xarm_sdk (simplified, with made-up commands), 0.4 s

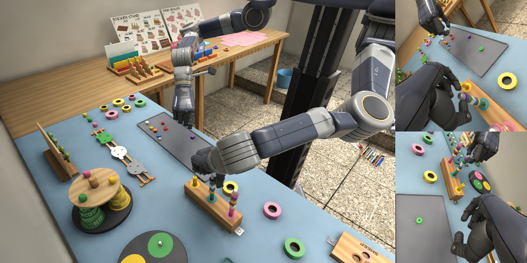R 472 -163 943, 2 2 -100, 63 78 3, 11, tips 17 28 106, 18 65 108, 7 43 74, -10 40 66, -21 39 60. L 586 68 943, -1 -2 -100, 33 95 -2, 10, tips 18 -29 106, 18 -64 108, 7 -43 68, -10 -41 60, -22 -41 54. Base. Camera 907 356 1444, -53 -58 -62, -74 67 0
right.set_servo_cartesian([472.0, -162.9, 942.5, 178.3, -0.1, 141.2])
right.set_gripper_position(97)
right.move_thumb(17.3, 28.4, 106.5)
right.move_index(17.7, 65.4, 108.2)
right.move_middle(6.6, 43.4, 73.9)
right.move_ring(-9.6, 40.2, 65.9)
right.move_little(-21.0, 39.2, 59.6)
left.set_servo_cartesian([585.9, 67.7, 942.6, -178.7, 0.2, 161.0])
left.set_gripper_position(89)
left.move_thumb(17.5, -28.6, 106.5)
left.move_index(17.5, -64.0, 108.2)
left.move_middle(6.5, -43.4, 68.4)
left.move_ring(-10.2, -41.2, 59.5)
left.move_little(-22.0, -40.6, 53.9)
base.move(0.0, 0.0, 0.0)

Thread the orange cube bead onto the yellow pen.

right.set_servo_cartesian([471.9, -162.6, 942.6, 178.4, -0.1, 141.2])
right.set_gripper_position(96)
right.move_thumb(17.3, 28.6, 106.4)
right.move_middle(6.6, 43.4, 74.0)
right.move_ring(-9.6, 40.3, 65.7)
right.move_little(-21.1, 39.0, 59.3)
left.set_servo_cartesian([586.1, 69.8, 942.4, -179.0, 0.0, 193.8])
left.set_gripper_position(86)
left.move_thumb(17.5, -29.2, 106.6)
left.move_index(17.2, -64.3, 108.1)
left.move_middle(6.5, -43.1, 73.6)
left.move_ring(-10.2, -39.2, 64.3)
left.move_little(-21.5, -39.5, 58.9)
base.move(0.0, -0.1, 0.0)
